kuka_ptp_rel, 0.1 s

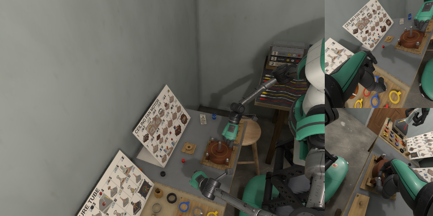R joints 35 42 -68 103 69 -49 -37, 347 -38 61, -1 0 -100, 12 99 0, 2, tips 15 34 107, 19 57 108, 7 44 63, -10 41 56, -22 42 51. L joints 73 88 -95 110 107 -36 -25, 401 319 188, -11 -14 -98, -82 58 1, 31, tips 16 -15 107, 16 -78 108, 6 -44 75, -10 -40 66, -22 -39 59. Torso joints 359. Base. Camera 238 836 1235, 37 -62 -70, -91 -39 -13

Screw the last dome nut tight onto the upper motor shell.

R: PTP_REL {A1 1.40, A2 -1.24, A3 -0.40, A4 -2.26, A5 3.93, A6 -2.87, A7 -7.13}
R: GRIP(5.6)
R: SET_thumb({thumb_x 0.0, thumb_y -1.7, thumb_z -0.1})
R: SET_index({index_x -1.5, index_y 1.5, index_z 0.0})
L: PTP_REL {A1 0.00, A2 -0.05, A3 0.00, A4 -0.05, A5 0.00, A6 -0.01, A7 0.02}
L: GRIP(31.4)
